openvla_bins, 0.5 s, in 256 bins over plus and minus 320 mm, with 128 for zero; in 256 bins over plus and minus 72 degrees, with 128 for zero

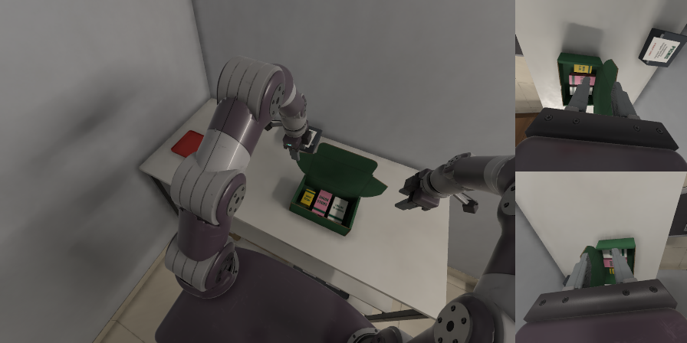R 442 83 680, 0 37 93, -46 83 -33, 40. L 143 -71 790, 23 47 85, 45 -83 33, 40. Base. Head 29 54. Camera 848, 0 -58 -81

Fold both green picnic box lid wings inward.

125 104 148 129 127 128 108 134 120 137 128 128 129 109 128 128 128 128 128
